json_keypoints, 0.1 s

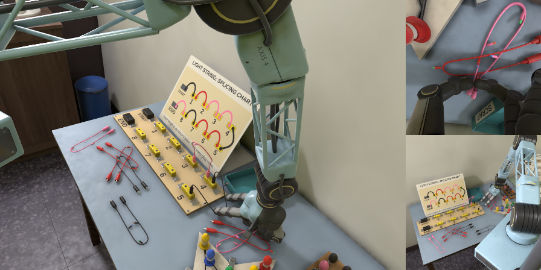R 548 -481 5, 18 3 -98, 11 99 5, 0, tips 0 -12 158, 30 126 156, 0 11 160, -30 125 157. Base. Camera -15 -559 751, 70 36 -61, 52 -85 9
{"arm": {"points": [526.7, -485.5, 123.0, 547.2, -491.4, 4.5, 549.5, -471.5, 5.6], "thumb": [0.0, -12.0, 158.1], "index": [30.3, 125.5, 156.2], "middle": [0.0, 10.6, 160.0], "ring": [-30.3, 124.9, 156.8]}, "base": [0.0, 0.0, 0.000]}

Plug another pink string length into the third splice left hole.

{"arm": {"points": [526.7, -485.5, 132.8, 547.3, -491.8, 14.3, 549.5, -471.5, 15.3], "thumb": [0.0, -13.0, 158.1], "index": [30.3, 124.3, 157.9], "middle": [0.0, 9.6, 160.0], "ring": [-30.3, 125.0, 157.1]}}
